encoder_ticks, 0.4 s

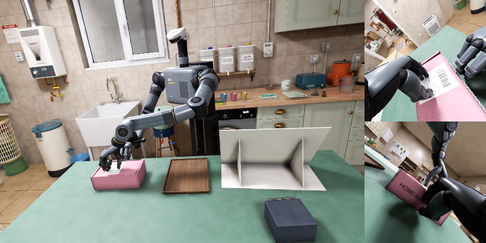R joints 13 28 -40 86 -45 2 74, 599 -13 42, 52 42 -74, 57 48 67, 16, tips 17 31 124, 25 63 124, 6 63 124, -13 40 67. L joints 63 37 -65 75 71 -48 2, 699 48 92, 0 2 -100, -69 72 1, 33, tips 17 -22 123, 26 -71 125, 6 -74 125, -13 -40 67. Torso joints 721. Base. Camera 1075 918 614, -67 -65 -35, -66 74 -10
2191,2367,1587,3029,1537,2075,2888,16,17,31,124,25,63,124,6,63,124,-13,40,67,2770,2468,1311,2899,2861,1498,2071,33,17,-22,123,26,-71,125,6,-74,125,-13,-40,67,721,0,0,2048

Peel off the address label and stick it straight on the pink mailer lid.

2192,2370,1586,3030,1538,2073,2890,16,17,30,124,25,63,125,6,63,124,-13,40,67,2756,2487,1280,3004,2793,1497,2184,35,17,-22,123,26,-71,125,6,-75,125,-13,-40,67,720,0,0,2048
